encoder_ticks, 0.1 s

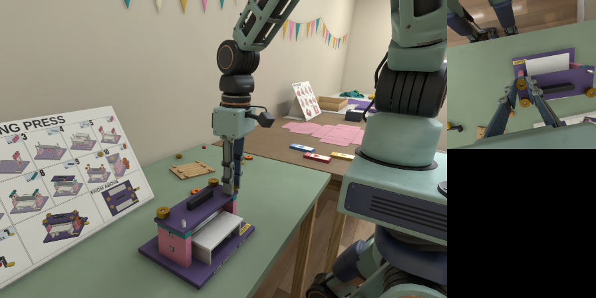R joints -83 33 -63 133 48 42 158, 334 164 927, 0 1 -100, -10 100 1, 24. Torso joints 386. Base. Camera 43 638 1203, 53 -79 -33, -83 -56 3
1107,2424,1328,3560,2597,2521,3847,24,386,0,0,2048

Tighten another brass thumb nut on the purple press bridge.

1115,2425,1332,3558,2601,2524,3843,0,386,0,0,2048
